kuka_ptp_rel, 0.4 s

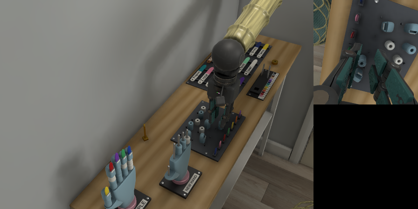R joints 108 14 78 118 -77 -75 -3, 511 156 68, -1 1 -100, 97 23 -1, 25. Torso joints 499. Camera 106 793 791, 55 -50 -67, -70 -72 -3

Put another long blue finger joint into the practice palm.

PTP_REL {A1 -1.17, A2 -0.23, A3 -1.65, A4 0.48, A5 -2.03, A6 1.39, A7 0.71}
